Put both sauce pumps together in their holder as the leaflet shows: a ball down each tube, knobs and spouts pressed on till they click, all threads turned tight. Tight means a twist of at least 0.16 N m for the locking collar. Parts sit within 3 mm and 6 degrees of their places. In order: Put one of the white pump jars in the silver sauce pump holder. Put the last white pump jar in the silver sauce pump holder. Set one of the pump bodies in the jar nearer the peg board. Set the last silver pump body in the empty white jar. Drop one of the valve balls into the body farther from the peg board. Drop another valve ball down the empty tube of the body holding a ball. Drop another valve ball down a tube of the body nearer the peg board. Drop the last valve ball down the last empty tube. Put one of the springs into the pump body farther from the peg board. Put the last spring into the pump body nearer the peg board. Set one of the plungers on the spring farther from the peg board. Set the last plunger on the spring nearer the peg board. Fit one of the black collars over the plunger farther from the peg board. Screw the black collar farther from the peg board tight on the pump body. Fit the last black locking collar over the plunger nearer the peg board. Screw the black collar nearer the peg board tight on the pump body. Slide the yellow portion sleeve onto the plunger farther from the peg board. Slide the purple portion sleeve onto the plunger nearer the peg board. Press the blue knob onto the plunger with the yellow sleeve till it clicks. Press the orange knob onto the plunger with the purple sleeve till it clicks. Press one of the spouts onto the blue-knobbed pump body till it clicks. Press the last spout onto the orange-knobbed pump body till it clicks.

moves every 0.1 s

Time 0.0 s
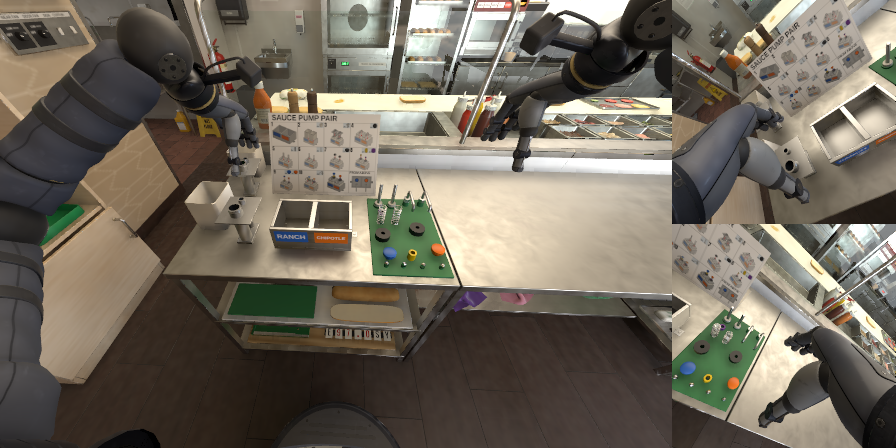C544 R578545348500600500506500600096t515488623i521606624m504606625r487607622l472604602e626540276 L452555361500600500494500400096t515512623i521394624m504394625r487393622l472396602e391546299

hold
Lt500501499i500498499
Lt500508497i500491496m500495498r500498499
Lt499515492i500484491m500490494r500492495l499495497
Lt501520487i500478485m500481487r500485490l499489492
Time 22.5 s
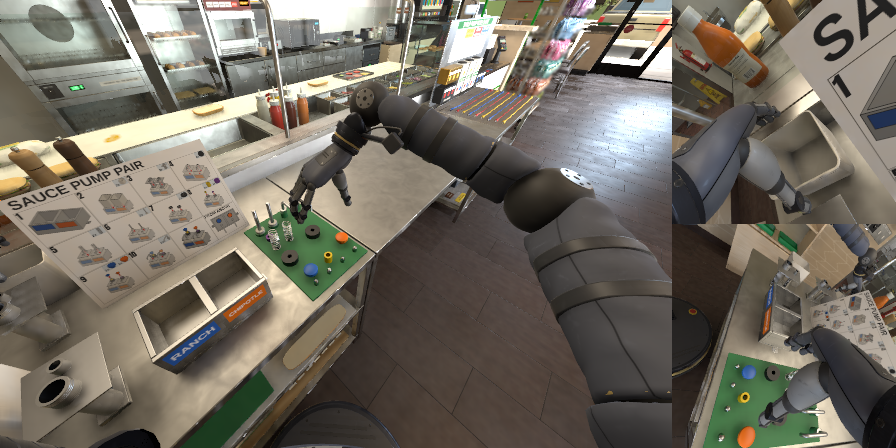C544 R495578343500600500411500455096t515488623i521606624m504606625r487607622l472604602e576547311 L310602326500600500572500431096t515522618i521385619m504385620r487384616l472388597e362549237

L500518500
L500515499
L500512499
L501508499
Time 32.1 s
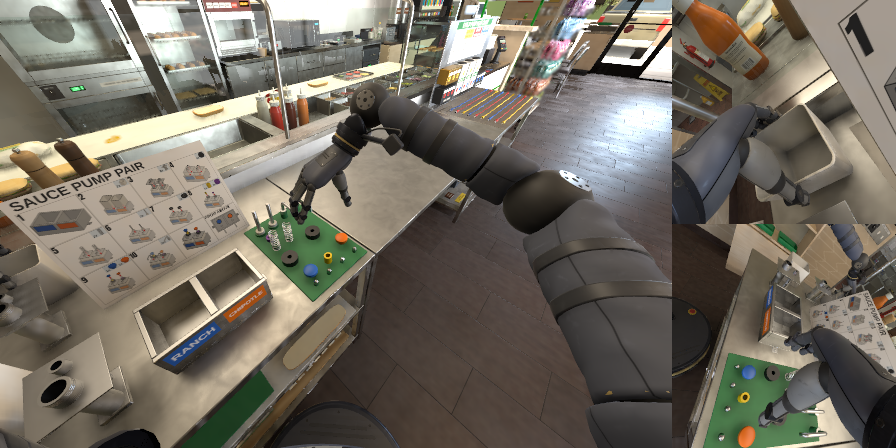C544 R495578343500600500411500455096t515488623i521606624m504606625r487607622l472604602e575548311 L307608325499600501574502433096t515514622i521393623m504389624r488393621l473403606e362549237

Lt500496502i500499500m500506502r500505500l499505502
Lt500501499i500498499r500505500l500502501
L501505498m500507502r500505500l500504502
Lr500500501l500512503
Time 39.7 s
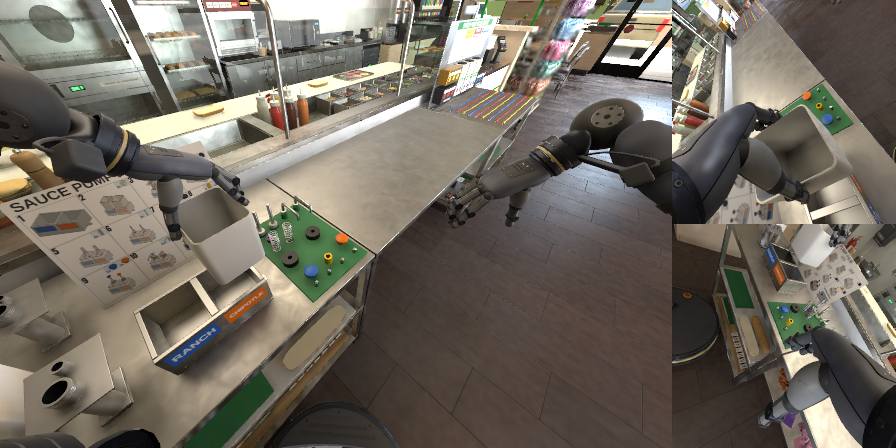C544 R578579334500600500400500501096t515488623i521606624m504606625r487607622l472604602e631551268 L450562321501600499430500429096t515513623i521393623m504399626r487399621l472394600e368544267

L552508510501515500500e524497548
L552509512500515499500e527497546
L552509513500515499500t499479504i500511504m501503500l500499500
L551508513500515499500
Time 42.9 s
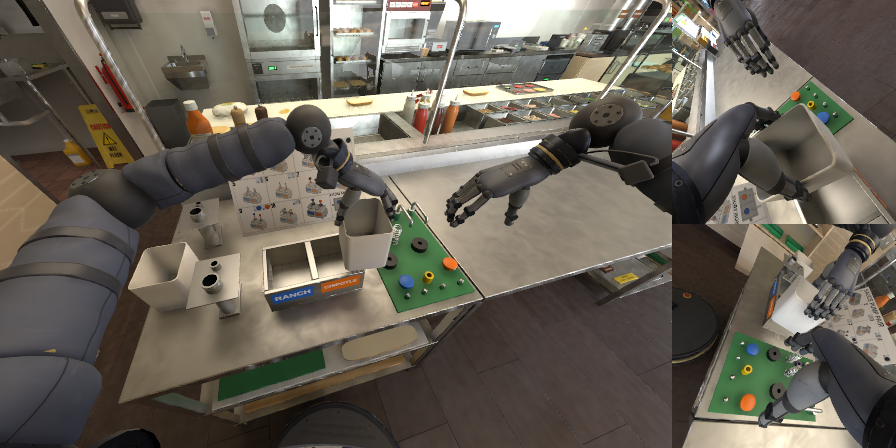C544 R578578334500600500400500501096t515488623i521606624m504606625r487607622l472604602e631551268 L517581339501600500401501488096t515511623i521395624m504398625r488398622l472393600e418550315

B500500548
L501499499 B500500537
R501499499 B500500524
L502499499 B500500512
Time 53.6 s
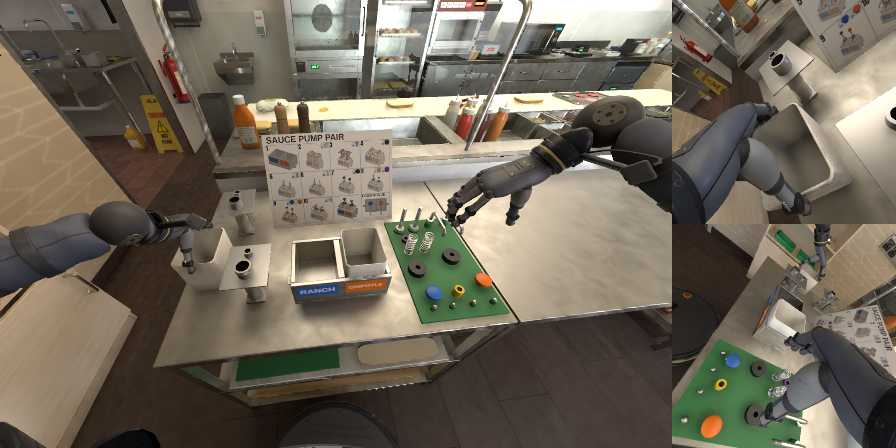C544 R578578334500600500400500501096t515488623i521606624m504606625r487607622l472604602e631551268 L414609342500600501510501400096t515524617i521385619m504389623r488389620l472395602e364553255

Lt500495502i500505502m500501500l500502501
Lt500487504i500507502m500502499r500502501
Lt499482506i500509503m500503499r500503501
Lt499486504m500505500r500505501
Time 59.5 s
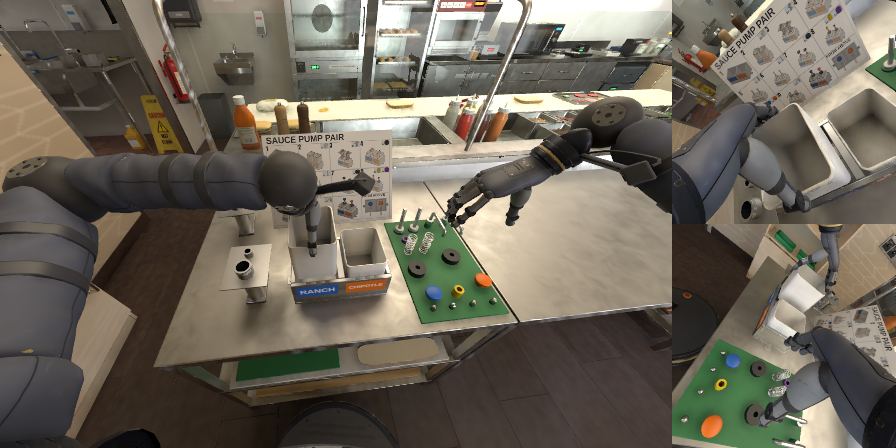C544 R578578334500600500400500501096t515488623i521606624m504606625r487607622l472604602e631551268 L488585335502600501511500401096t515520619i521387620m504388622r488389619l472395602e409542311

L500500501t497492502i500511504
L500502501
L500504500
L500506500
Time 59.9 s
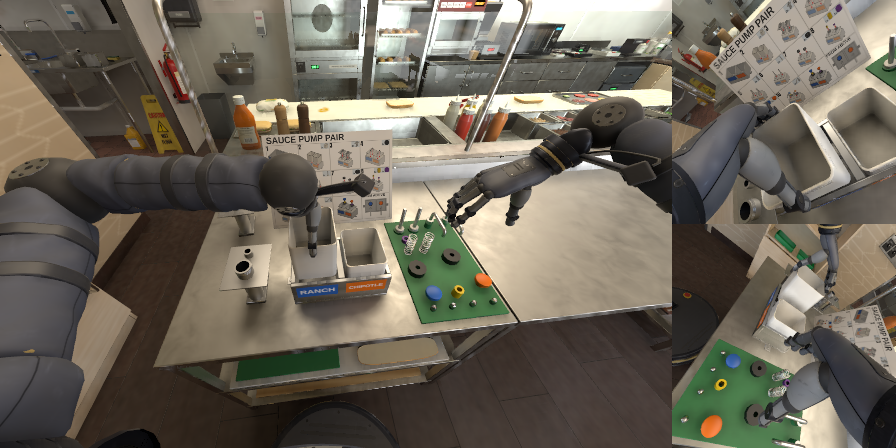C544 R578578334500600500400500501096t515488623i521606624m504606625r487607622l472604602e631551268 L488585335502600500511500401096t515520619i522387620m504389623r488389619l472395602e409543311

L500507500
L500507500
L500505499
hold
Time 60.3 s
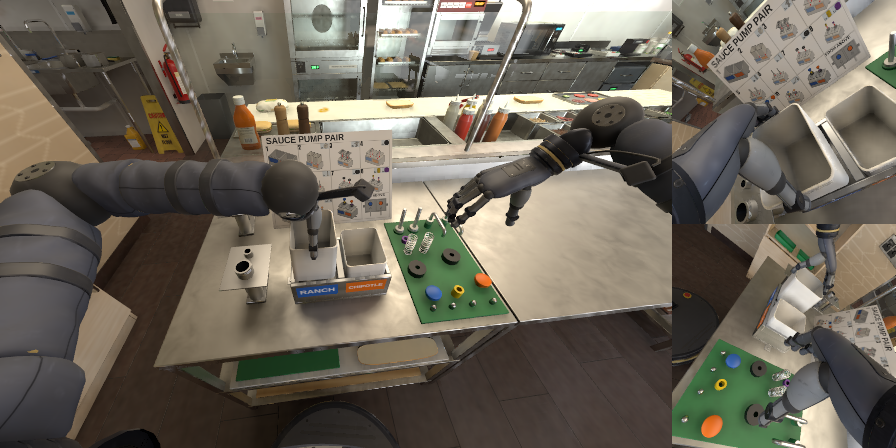C544 R578578334500600500400500501096t515488623i521606624m504606625r487607622l472604602e631551268 L488588336501600501511501401096t515520619i522387620m504389622r488389619l472395601e409544311

hold
Lt498492502r500507502
L498503500
L498499500
L499495499
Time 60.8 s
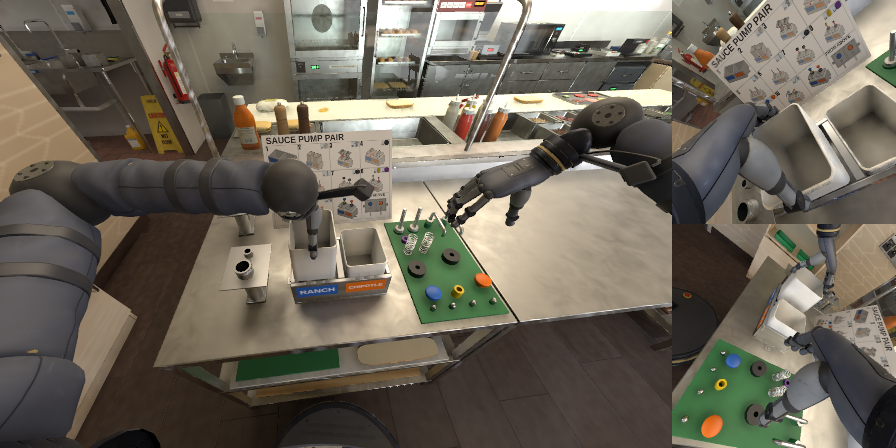C544 R578578334500600500400500501096t515488623i521606624m504606625r487607622l472604602e631551268 L488587335501600500511500401096t515520619i522387620m504389622r488389619l472395601e409544311

L500492500e499492499
L501491500
L500493500
hold
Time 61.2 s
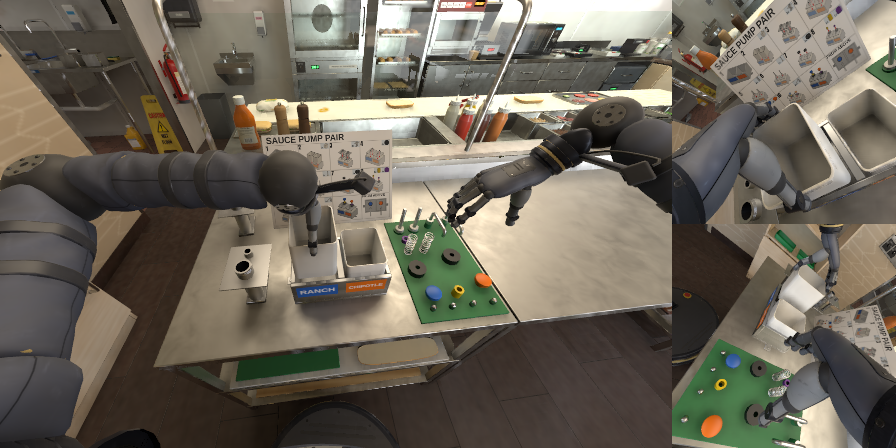C544 R578578334500600500400500501096t515488623i521606624m504606625r487607622l472604602e631551268 L488584335501600501511500401096t516520619i522387620m504389622r488389619l472395602e409541311

hold
L500500500
hold
hold
L501499499
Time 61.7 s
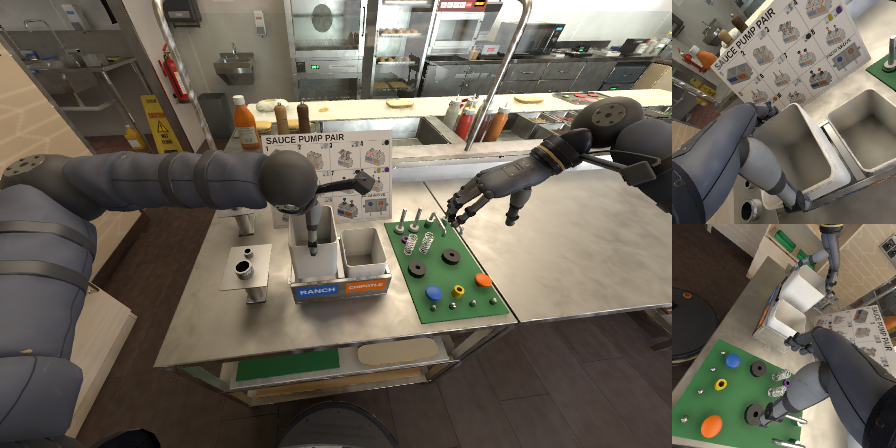C544 R578578334500600500400500501096t515488623i521606624m504606625r487607622l472604602e631551268 L488585335502600501511500401096t516520619i522387620m504389622r488389619l472395602e409542311

hold
hold
Li499510503
hold
hold
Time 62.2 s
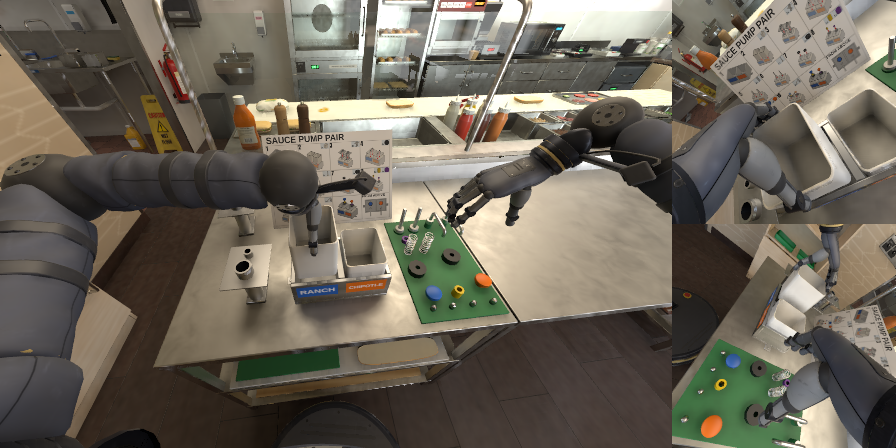C544 R578578334500600500400500501096t515488623i521606624m504606625r487607622l472604602e631551268 L488584335502600501511500401096t516520619i521387620m504389622r488389619l472395602e409541311

L500504500
L500508500
L500510499
L500509500
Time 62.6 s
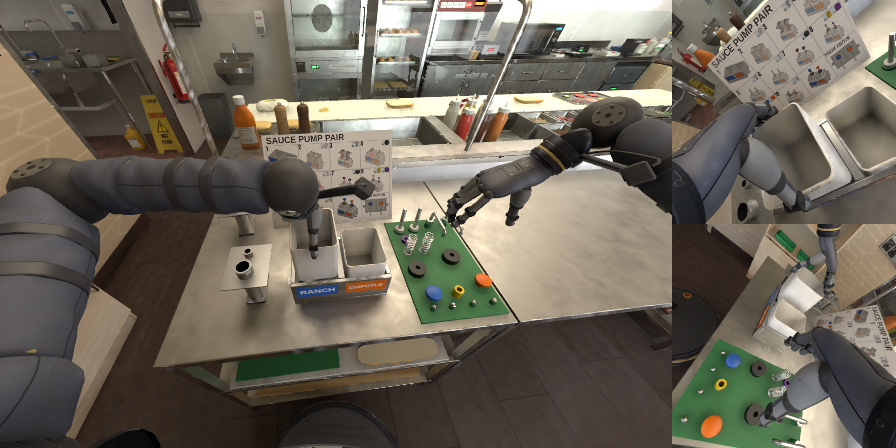C544 R578578334500600500400500501096t515488623i521606624m504606625r487607622l472604602e631551268 L488587335502600501511500401096t515520619i521387620m504389622r488389619l472395602e409543311

L500506500
L500504499500500500500
hold
hold
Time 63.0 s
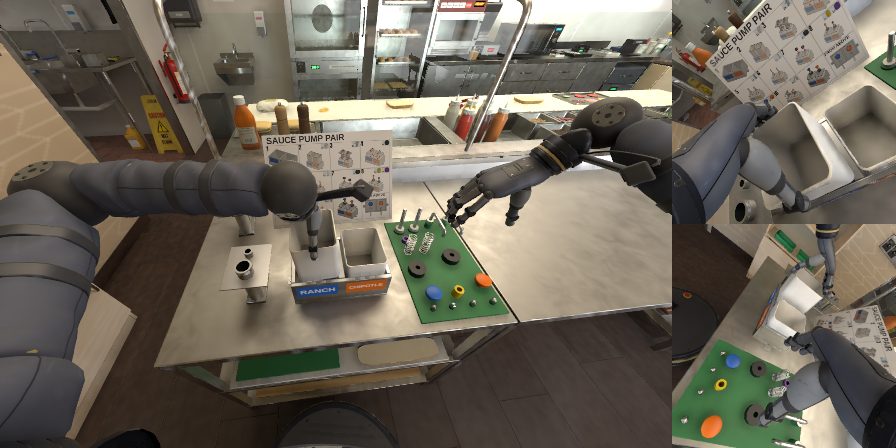C544 R578578334500600500400500501096t515488623i521606624m504606625r487607622l472604602e631551268 L488588335503600500510500401096t514520619i521387619m504389622r488389619l472395602e408544311

L500499500
L500495500
L500492500
L500490500
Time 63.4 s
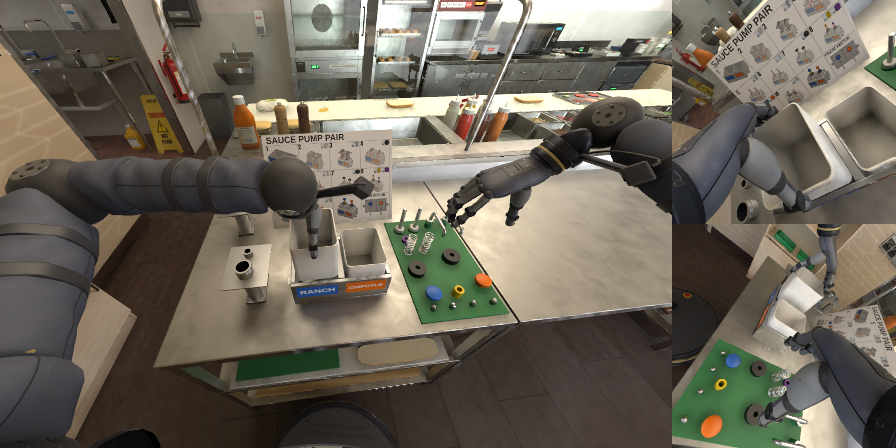C544 R578578334500600500400500501096t515488623i521606624m504606625r487607622l472604602e631551268 L488586335502600500510500401096t515520619i521387620m504389622r488389619l472395602e409543311

hold
L500497499
hold
hold
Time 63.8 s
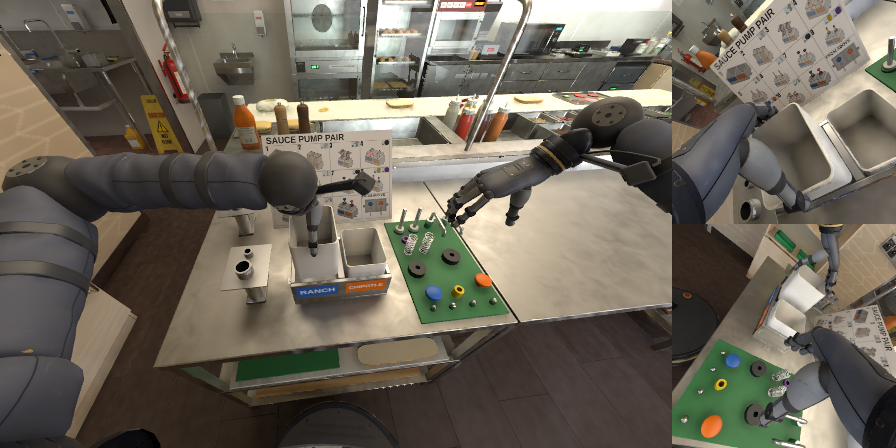C544 R578578334500600500400500501096t515488623i521606624m504606625r487607622l472604602e631551268 L488585335502600501511500401096t515520619i521387620m504389622r488389619l472395602e409542311

L499500500
L498501500
L498504500500501500500
L499507500
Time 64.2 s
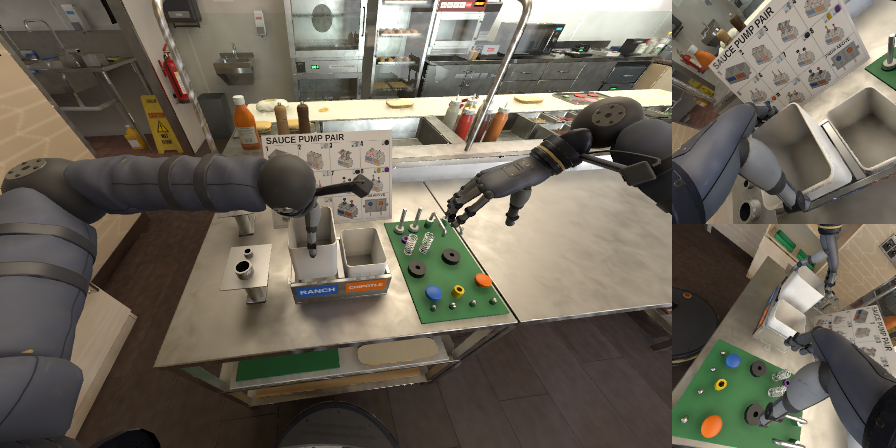C544 R578578334500600500400500501096t515488623i521606624m504606625r487607622l472604602e631551268 L488586335502600501510500400096t515520619i521387620m504389622r488389619l472395602e408543311

L499508500
L499508499
hold
L500501500
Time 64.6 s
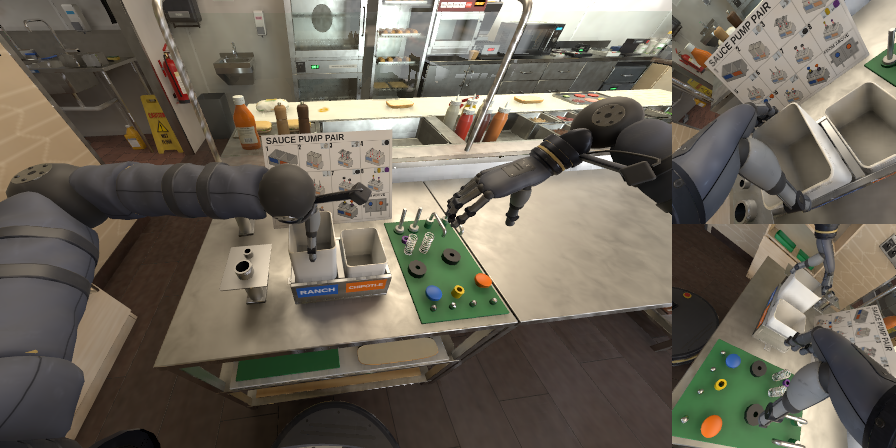C544 R578578334500600500400500501096t515488623i521606624m504606625r487607622l472604602e631551268 L487589335502600501510500400096t515520619i521387620m504389622r488389619l472395602e408545311

hold
hold
L500506500
L500514500
L500522500
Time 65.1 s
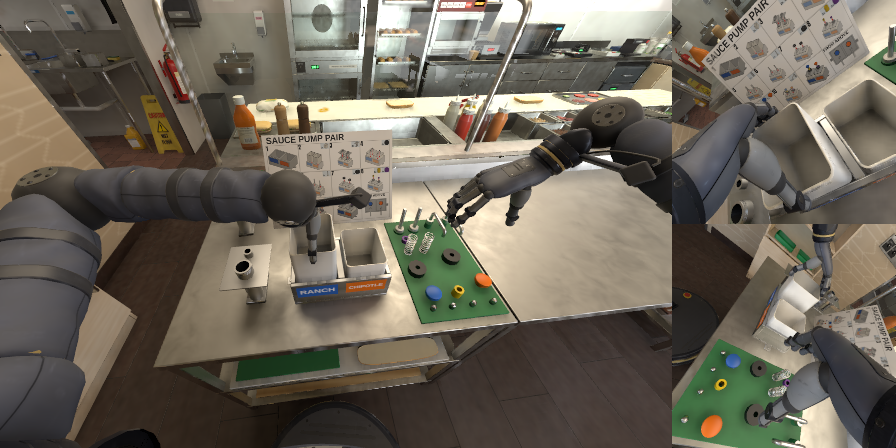C544 R578578334500600500400500501096t515488623i521606624m504606625r487607622l472604602e631551268 L487591335502600501510500400096t515520619i521387620m504389622r488389619l472395602e408546311

L501527500e501512501
L501527499e502510500
L500523499500500501500
L500517500
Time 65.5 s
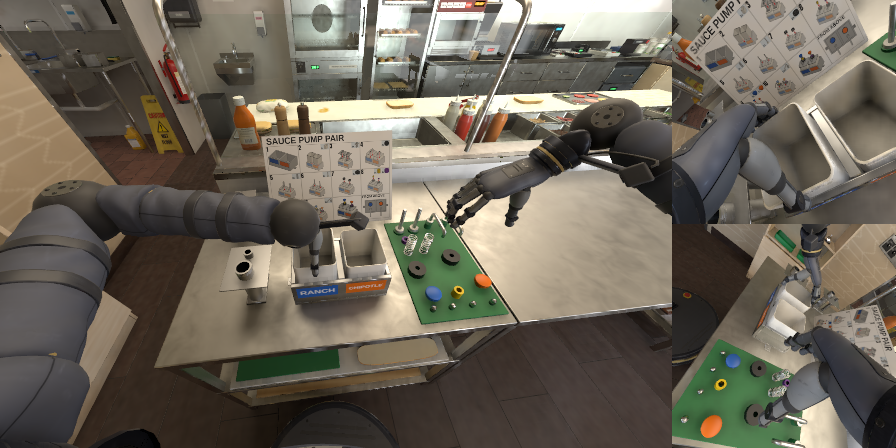C544 R578579334500600500400500501096t515488623i521606624m504606625r487607622l472604602e631551268 L488604335501600500510500400096t515520619i521387620m504389622r488389619l472395602e408552311

L500512500i501509504m500507502
hold
L500501499
hold
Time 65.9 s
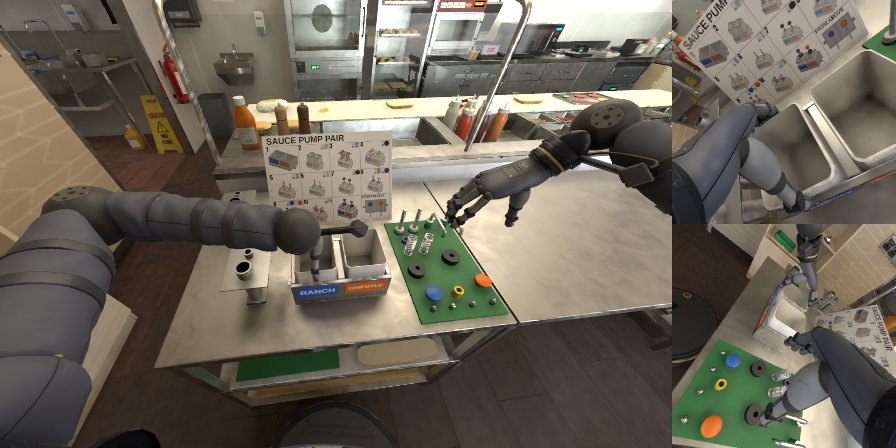C544 R578579334500600500400500501096t515488623i521606624m504606625r487607622l472604602e631551268 L488607335501600501510500400096t515520619i522387620m504389623r488389619l472395602e409554311

hold
Lt497494502i500508503m500505501r500504502
L500499500t499498501i500503501m500502500r500501501
Lt500501500i500499500m500499500r500499499l500499500
Lt497501499i500498499m500498499r500498498l500498498
L500499500t500503498i500497498m500497498r500497497l500496497
Lt500504498i500497497m500496497r500496497l500495497
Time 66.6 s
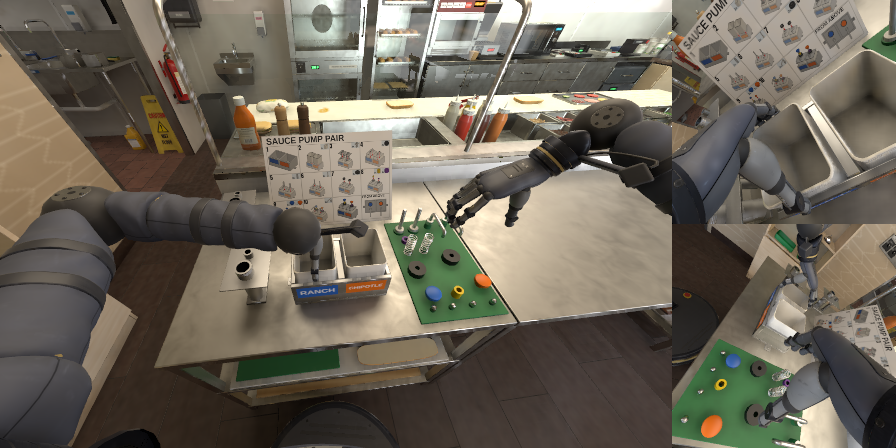C544 R578579334500600500400500501096t515488623i521606624m504606625r487607622l472604602e631551268 L488607335501600500510500400096t514522618i522384619m504386622r488386618l472394600e409554311

L500499500t501506496i500495496m500493494r500493495l500491494
L500498500t498503497i499497497l500492494
L500491500t499501499i499499499m500496497
L500483500t500499500
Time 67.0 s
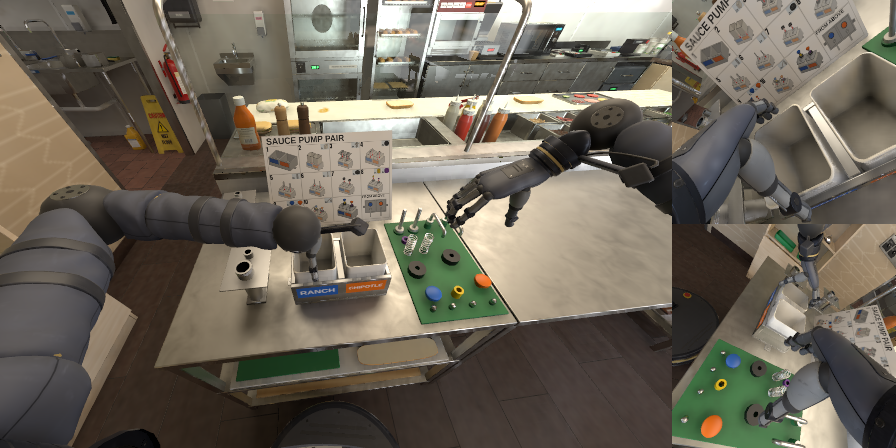C544 R578579334500600500400500501096t515488623i521606624m504606625r487607622l472604602e631551268 L488606335501600500510500400096t514527614i521380615m504380617r488380613l472385594e409553311

L499481499
L500483500l500499499
L500490500
hold
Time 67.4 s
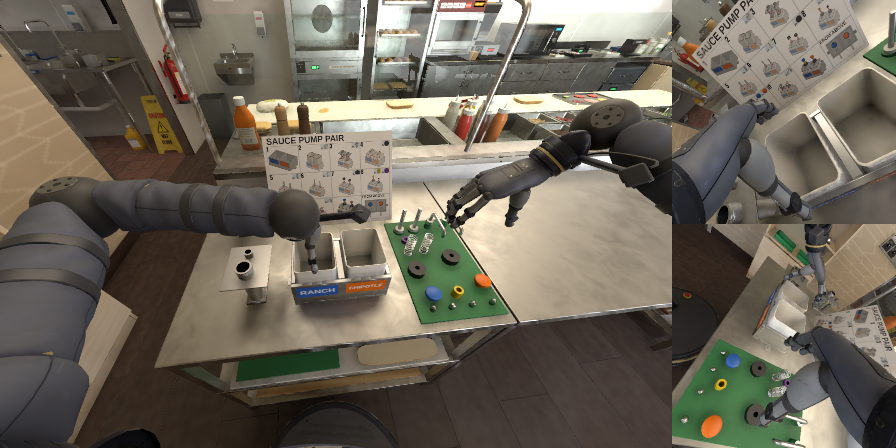C544 R578579334500600500400500501096t515488623i521606624m504606625r487607622l472604602e631551268 L488599335501600501510500400096t515526615i521381615m504379616r488379613l472383593e408550311

hold
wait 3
Lt500499501i501502502m500501501r500501501
Lt501495504i501506505m501505503r499518504l500508506
Lt501490506i502511507m502510506r500562494l502537514
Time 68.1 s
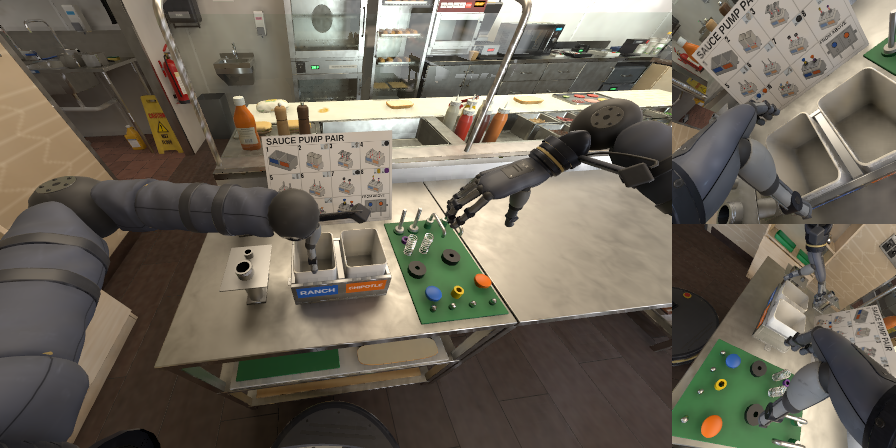C544 R578579334500600500400500501096t515488623i521606624m504606625r487607622l472604602e631551268 L488599335501600500510500400096t515524617i522384618m504382618r487390616l472388597e408550311

Lt500488507i502512507m502512507r502576467l506569497
Lt503491505m501510506r503557451l506568465
Lr502523460l504541456
Lt499497501r501504485l502510468
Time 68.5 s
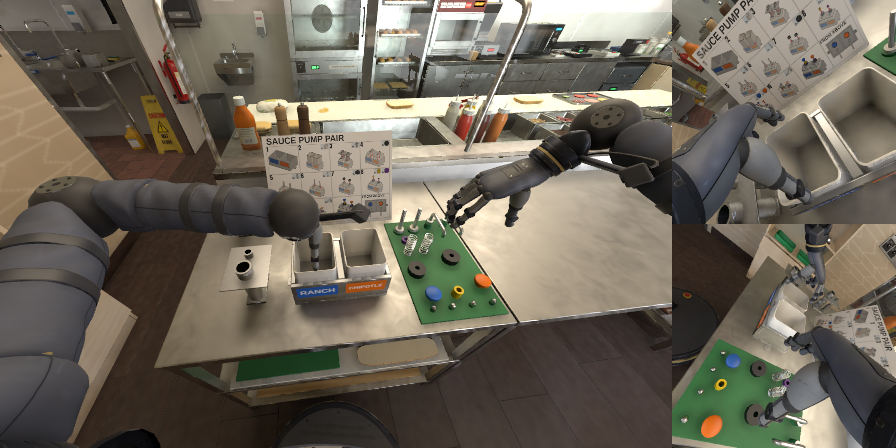C544 R578579334500600500400500501096t515488623i521606624m504606625r487607622l472604602e631551268 L488599335501600500510500400096t518513623i524394624m506393625r490460570l478462567e408550311

Lr500500498
Lr500500498l500499495
Rr500499500 Lr500500498l500500498
Ri501500500m501500500r500480501l501492504 Lr500500498
Ri502500500m502500500r501448487l503463506 Lr500500498
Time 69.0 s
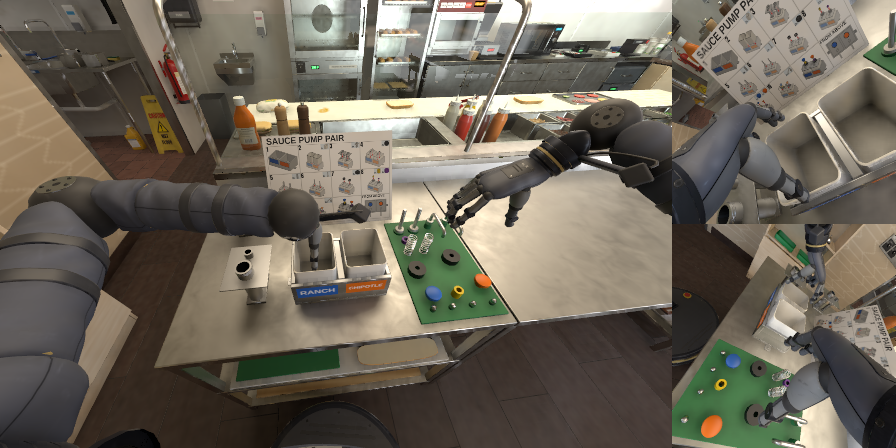C544 R578579334500600500400500501096t515488623i521606624m504606625r487602622l472603603e631551268 L488599335501600500510500400096t515512623i524394624m506394625r490460568l478461560e408550311

Rr502436457l507439486
Ri502500500r502456447l507444457
Rr502484459l505472452 Lr500500499
Rr501498485l501496471
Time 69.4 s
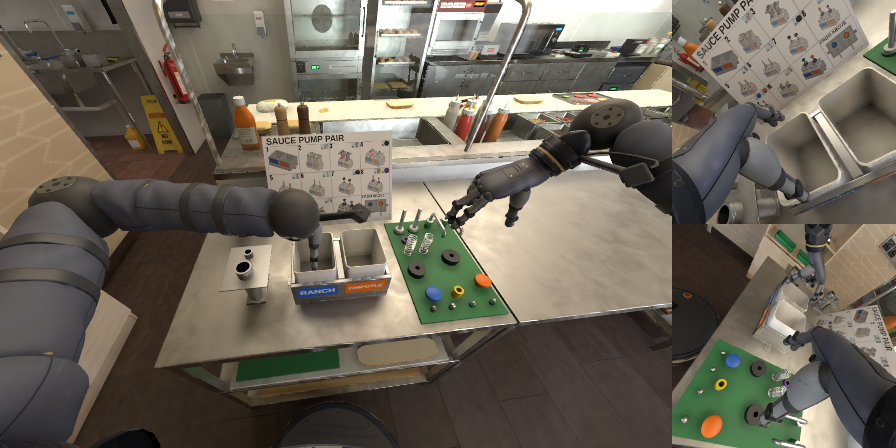C544 R578579334500600500400500501096t515488623i524605624m506606625r490540572l480537570e631551268 L488599335501600500510500400096t515512623i524394624m506394625r490460567l478461560e408550311

Rr500500498l500501493
Rr500500498l500500498
Rt500505501i500491501m500494500r500501497l500500498 L499499500500501500500t500490501i500509501m500506500
Rt500512501i500485501m500488500 L496496499500506500500t500484501i500515501m500512500
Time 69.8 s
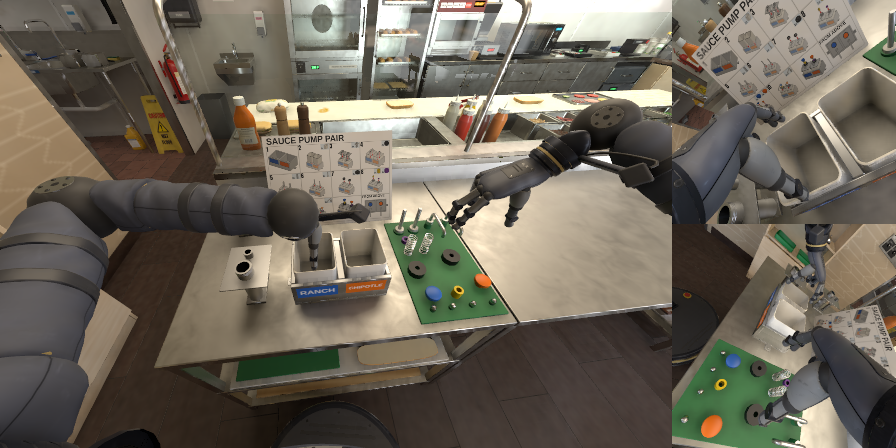C544 R578579334500600500400500501096t515490624i524600625m506603625r490540567l479539560e631551268 L487598335501600500508500400094t515507624i524399625m506397625r490460566l478461560e408550311

Ri500486500m500488500 L492494497500514500500t500485501i500514501m500512500
Rt500513500i500489500m500488500 L488494495500522500500t500488500i500512500m500512500
Rt500513500i500488500m500488500 L484495494500528500500t500488500i500512500m500512500e460497473
Rt500514500i500487500m500488500 L482496494500532500500t500493500i500510500m500512500e459496468
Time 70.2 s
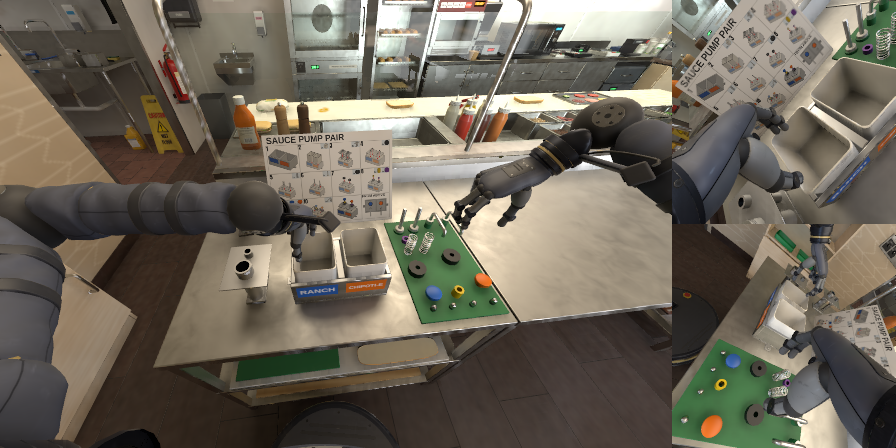C544 R578578334500600500400500501063t515507624i524583625m506587625r490540567l479539560e631551268 L482595333500600500472500404060t515490624i524417625m506413625r490460566l478461560e396548303

Rt500513500i500488500m500488500 L482496494500533500500t500494500i500505500m500510500
Rt500512500i500488500m500488500 L482496494500533500500t500497500i500503500m500505500
Rt500510500i500488500m501488500 L482497493499534500500t500498500m501500500
Rt500509500i500490500m501488500 L482496494499534500500t500501500i500501500m500501500
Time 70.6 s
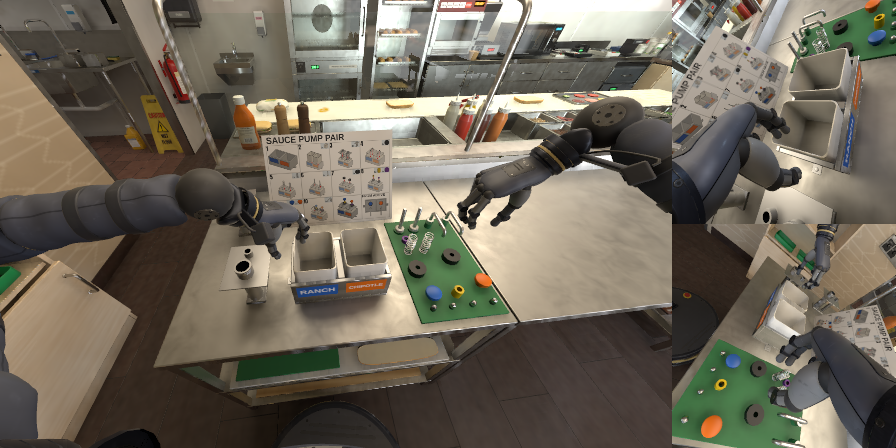C544 R578578334500600500400500501034t515521624i524568625m506573625r490540567l479539560e631551268 L474594330500600500428500430051t515486624i524421625m506419625r490460566l478461560e381548289

Rt500509500m500490500 L481496494500534499500t500498500i500502500m500502500
Rt500508500m500495500 L481496494500534499500t500499500i501500500m500501500
Rt500503500m500496500 L482496494500533500500i500499500m500501500
Rt500499500i500499500m500499500 L482496494499534501500i500499500
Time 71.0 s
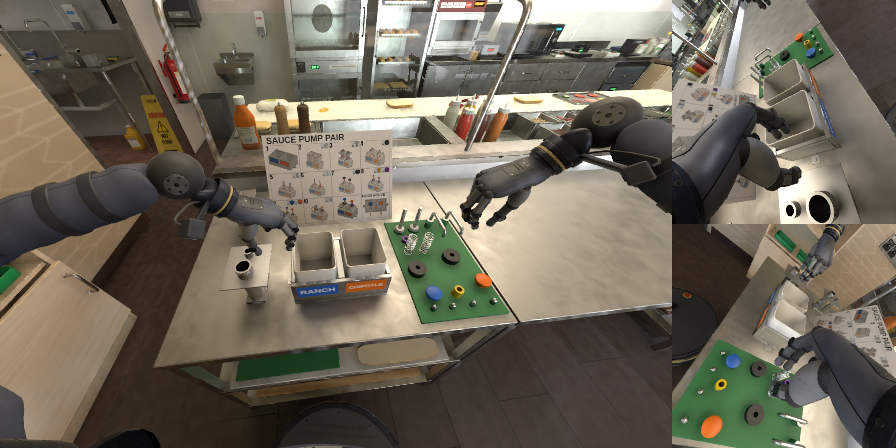C544 R578578334500600500400500501021t515528624i524564625m507565625r490540567l479539560e631551268 L466592328501600500403501474050t515486624i524421625m506420625r490460566l478461560e375549281

Rt500503499i500497499m500496499r500500499l500500499 L482496494499534501500
Rt500501500i500499500m500499500l500500499 L483496494500534500500
Rt500506499i500498499m500497499r500500499 L482497494500534500500e505500508
Rt500500501i500502500m500501500 L481496494500534501500e506497510
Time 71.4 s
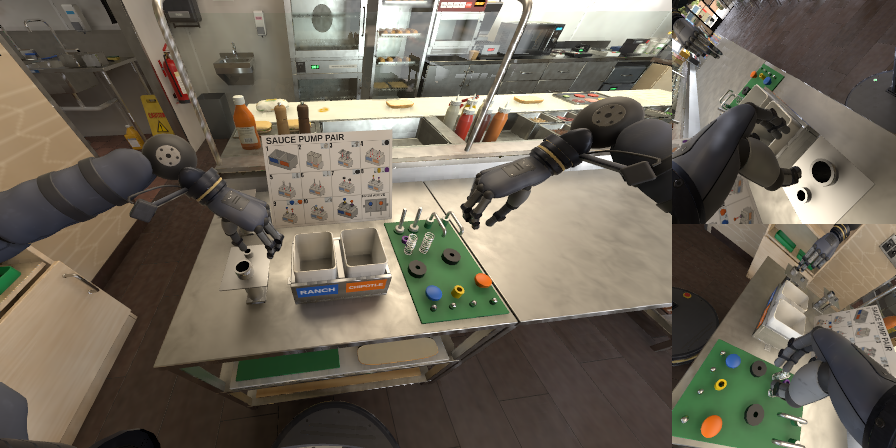C544 R578578334500600500400500501016t515531624i524562625m506562625r490540566l478539559e631551268 L458590325501600500403501525050t515486624i524421625m506421625r490460566l478461560e376551282

Ri500501500l500500501 L482496494500534501500
Rr500500501 L483496494499534501500
L483499494499533501500
L484506495500529501500
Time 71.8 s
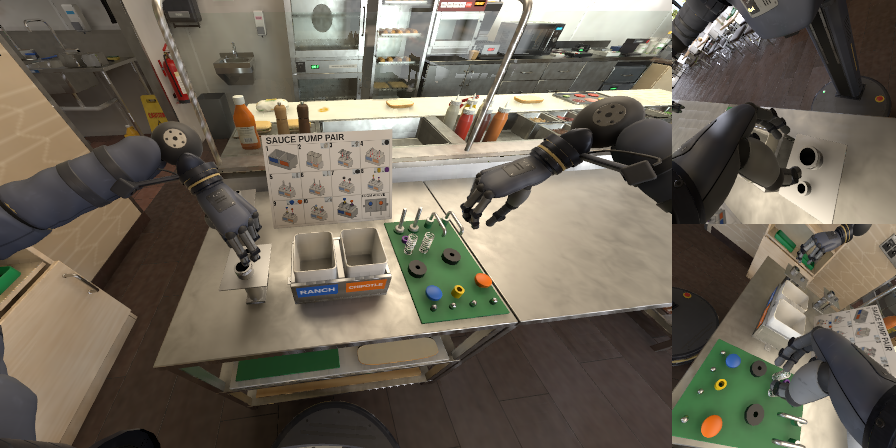C544 R578578334500600500400500501019t515529625i524564625m506563625r490540566l478539560e631551268 L450589323501600500427501568050t515486624i524421625m506421625r490460566l478461560e379551287

L487513496500523501500
L493517497500513502500
L497516499500505502500
hold
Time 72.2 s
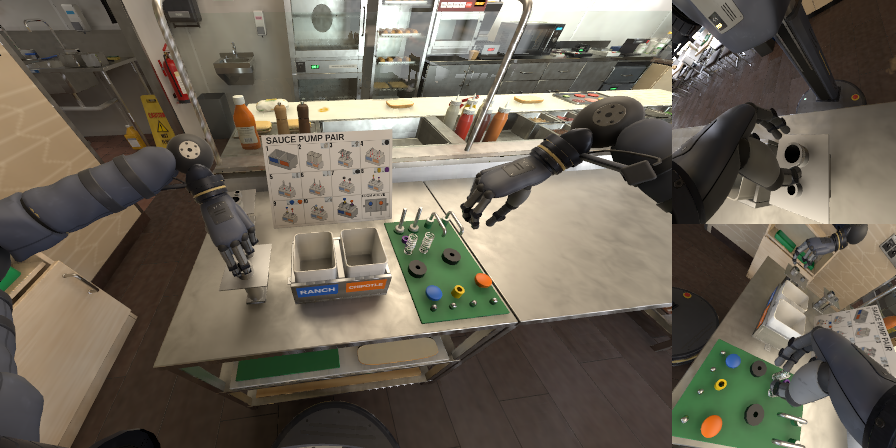C544 R578578334500600500400500501019t515529625i524564625m506564625r490540566l478539560e631551268 L447595322500600500440500580050t515486624i524421625m506421625r490460566l478461560e381553289

L500502500500500500500
hold
hold
Le500495500
Le499486500
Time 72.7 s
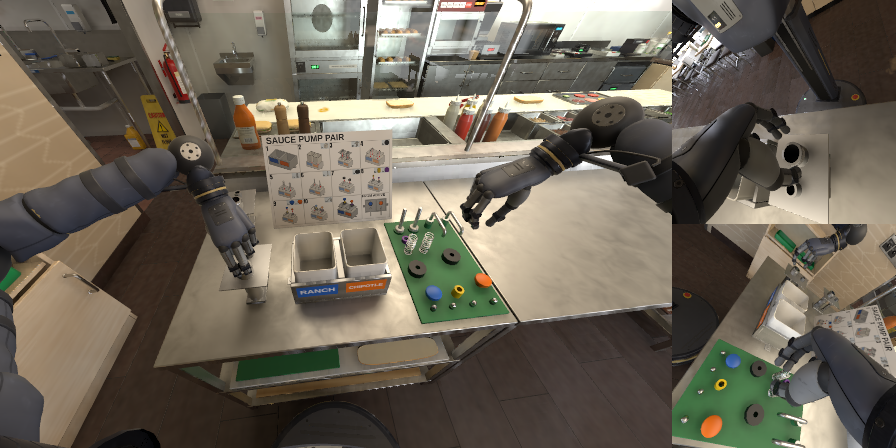C544 R578579334500600500400500501019t515529625i524564625m506564625r490540566l478539560e631551268 L447596322500600500440500580050t515486624i524421625m506421625r490460566l478461560e381553289

Re501501500 Le499481500
Re501501500 Le500481500
Le501481500
Le502479500
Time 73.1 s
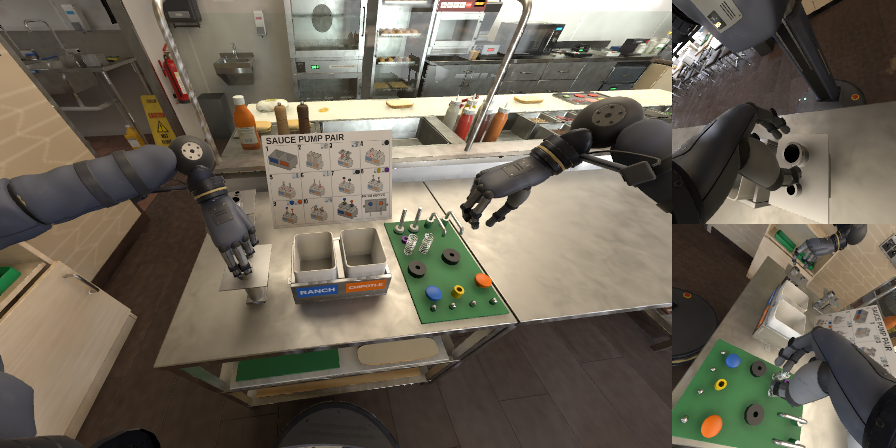C544 R578578334500600500400500501019t515529625i524564625m506564625r490540566l478539560e631551268 L447596322500600500440500580050t515486624i524421625m506421625r490460566l478461560e381545289

Le502479499
Le503481500
Le504480500
Le504485501
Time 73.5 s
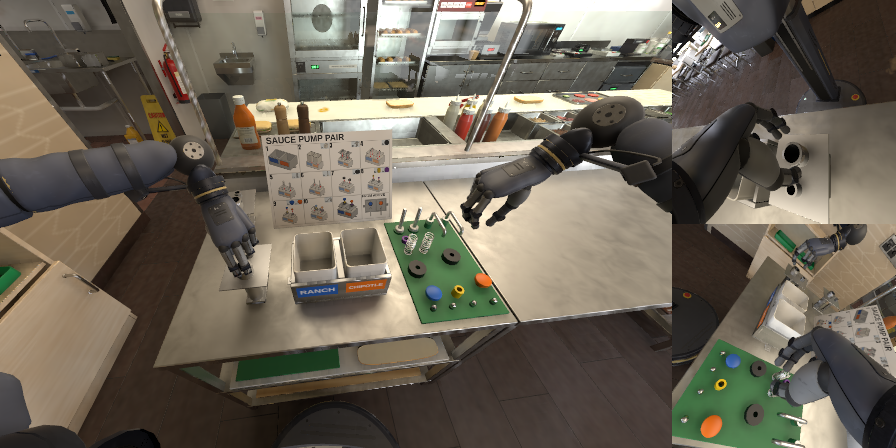C544 R578578334500600500400500501019t515529625i524564625m506564625r490540566l478539560e631551268 L447595322500600500440500580050t515486624i524421625m506421625r490460566l478461560e382535289

hold
hold
hold
L502504501500501500500
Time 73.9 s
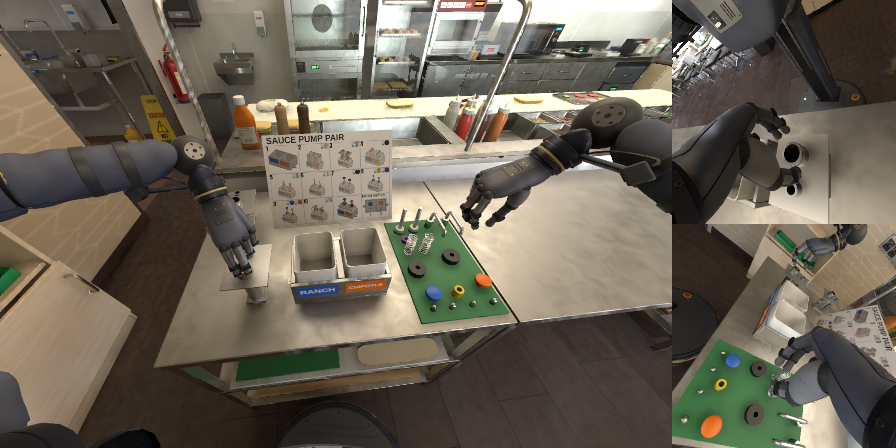C544 R578578334500600500400500501019t515529625i524564625m506564625r490540566l478539560e631551268 L447596322500600500440500580050t515486624i524421625m506421625r490460566l478461560e382534289

L504508502
L503513502
L501516501
L500515499e502503503
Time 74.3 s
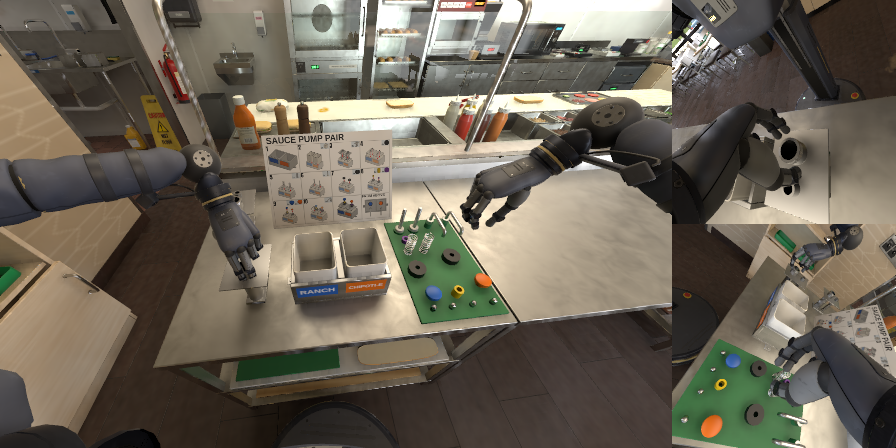C544 R578578334500600500400500501019t515529625i524564625m506564625r490540566l478539560e631551268 L448601323500600500440500580050t515486624i524421625m506421625r490460566l478461560e383536291

L499512499500501500500
L500506500
hold
hold
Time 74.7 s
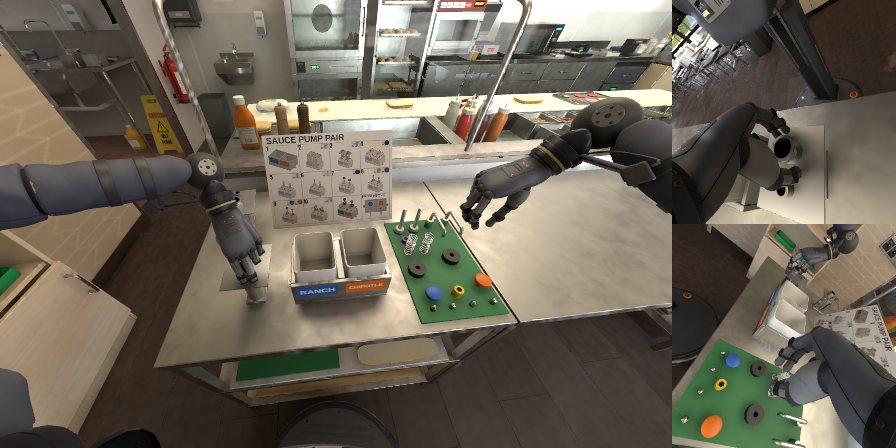C544 R578578334500600500400500501019t515529625i524564625m506564625r490540566l478539560e631551268 L448604323500600500441500581050t515486624i524421625m506421625r490460566l478461560e384537291

hold
Lt500492500i500509500m500508500
Lt500488500i500512500m500512500
Lt500488500i500512500m500512500
Lt500491500i500506500m500505500
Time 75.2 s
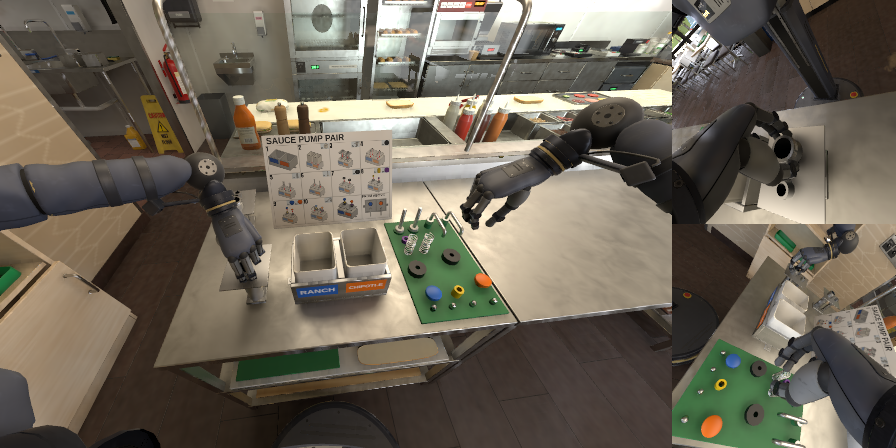C544 R578578334500600500400500501019t515529625i524564625m506564625r490540566l478539560e631551268 L448604322500600500441500581032t515477625i524430626m506430626r490460566l478461560e384537291

Lt500496499i499504499m500503499
Lt502482495i499509497m500509496r500500497l501499498
Lt503470489i498515495m500515493
Lt503467488i498517495m499516493r500500497l501499497
L502495500500497500500t503467487i498519494m499518493r500500497l501500497
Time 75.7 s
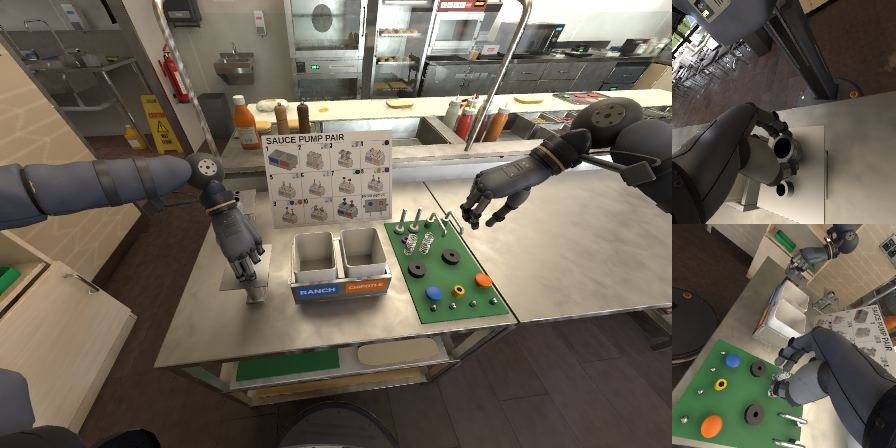C544 R578578334500600500400500501019t515529625i524564625m506564625r490540566l478539560e631551268 L448604322500600500440500580029t516475624i524431625m506430625r490460563l479460557e384537291

L506486501500492500500t502471489i498517495m499516494r500500497
L511474503500486501500t502475492i498514496m500514495r500500497l500500498
L516461505501480501500t502472490i497515496m500515495r500500497l500500498e498485493
L519453505502476500500t503468488i497517495m500516494l500500498e498480490
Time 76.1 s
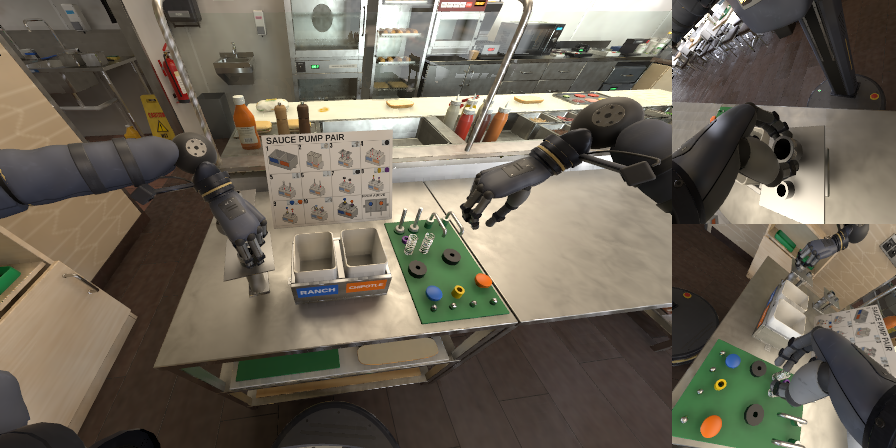C544 R578578334500600500400500501019t515529625i524564625m506564625r490540566l478539560e631551268 L454591324499600500423499563030t515476624i524432625m506431625r490460560l479460554e383533289

L521451505501474500500t503466487m500517493r500499497l500499498e498479489
L521451506501473501500l500499498e500479491
L521452506501472501500m499517493l500499498e502477491
L523461507501470501500r500499499e503477492
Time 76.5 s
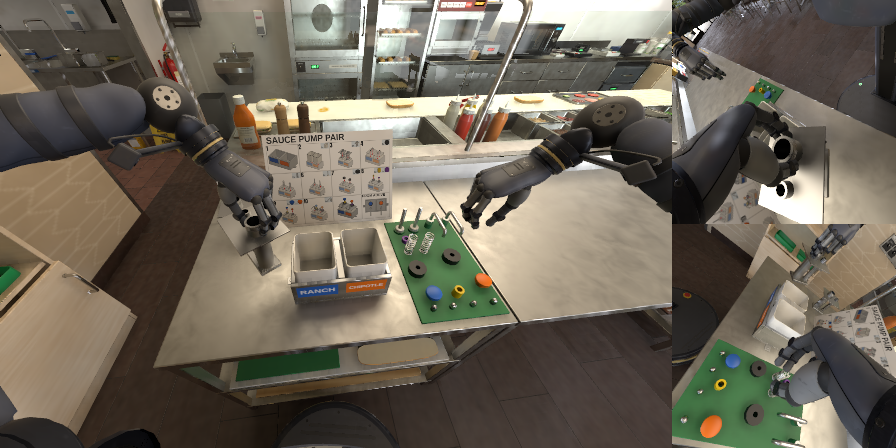C544 R578578334500600500400500501019t515529625i524564625m506564625r490540566l478539560e631551268 L462573327498600500405498531029t515476624i524432625m507431625r490459557l478459552e383523285

L525477507501468501500e505478493
L526490507501467501500e507479495
L526496508502466501500r499499499l500499499e511476496
L526498509502465501500e517470497
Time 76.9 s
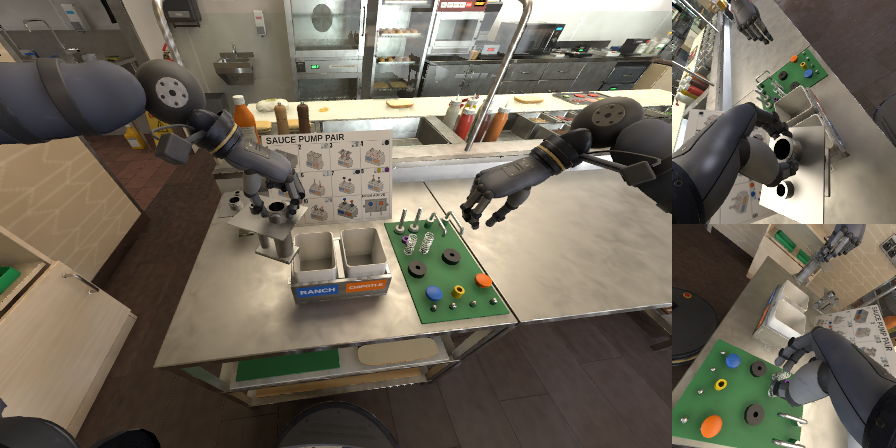C544 R578578334500600500400500501019t515529625i524564625m506564625r490540566l478539560e631551268 L475567331496600499403496475029t515476624i524432625m506431625r490458556l478459551e387513283

L526499508502465501500e521471500
L526499508502466501500e526472503
L526499508501466501500e531474507
L526499509501465501500e538473509
